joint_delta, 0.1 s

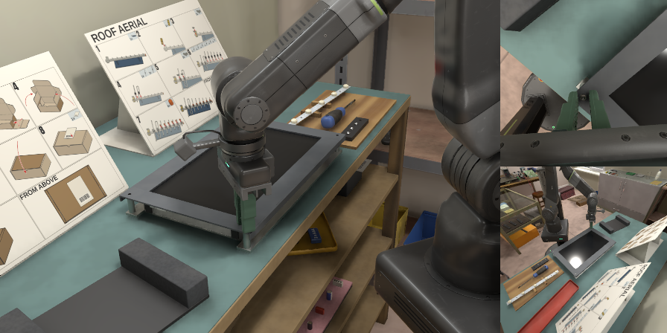R joints -79 23 106 0 51 169, 199 353 58, 1 0 -100, 100 0 1, 15. Torso joints 354. Base. Camera -507 599 549, 83 -30 -47, -36 -93 -4

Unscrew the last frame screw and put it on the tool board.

R500500500500500500485 B500500500
